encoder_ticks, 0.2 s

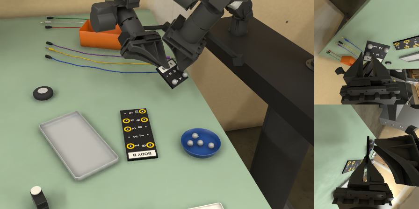R joints 12 47 68 62 32 -7, 447 -72 98, -15 84 -52, -28 47 84, 5. L joints 42 29 84 35 81 4, 401 -52 103, 28 -47 -84, 68 71 -18, 24. Camera 777 644 563, -32 -73 -60, -93 38 3
2185,2586,2823,2749,2408,1963,5,2529,2381,2999,2446,2965,2094,24

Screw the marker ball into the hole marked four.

2185,2586,2823,2749,2408,1963,0,2505,2384,3001,2439,2953,2324,21
